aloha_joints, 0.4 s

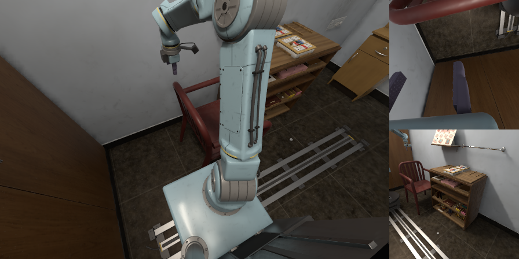R joints 25 25 32 96 -35 74 -99, 552 -13 999, 0 0 -100, -100 0 0, 72. Torso joints 440. Base. Head -26 57. Camera 3 155 1414, 49 -24 -84, -43 -90 0
[0.432, 0.435, 0.559, 1.681, -0.617, 1.293, -1.729, 1.00, 0.440, 0.000, 0.000, 0.000, -0.449, 0.998]

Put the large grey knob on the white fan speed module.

[0.433, 0.435, 0.559, 1.681, -0.616, 1.293, -1.730, 1.00, 0.440, 0.000, -0.112, -0.002, -0.449, 0.998]
